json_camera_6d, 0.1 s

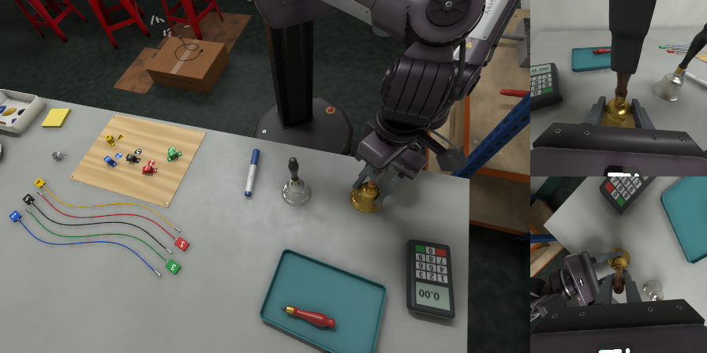R 217 -14 517, 15 47 87, -78 60 -19, 21. L 228 34 600, -55 82 17, -71 -57 42, 46. Camera 618, -15 -47 -87
{"right": {"position": [0.217, -0.014, 0.517], "rotation": [0.611, 0.650, -0.452, -0.777, 0.601, -0.187], "gripper": 0.021}, "left": {"position": [0.228, 0.034, 0.600], "rotation": [-0.443, -0.111, -0.890, -0.706, -0.568, 0.423], "gripper": 0.046}}

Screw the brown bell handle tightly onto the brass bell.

{"right": {"position": [0.217, -0.014, 0.517], "rotation": [0.201, 0.850, -0.487, -0.968, 0.248, 0.034], "gripper": 0.017}, "left": {"position": [0.230, 0.036, 0.602], "rotation": [-0.446, -0.106, -0.889, -0.708, -0.566, 0.422], "gripper": 0.043}}
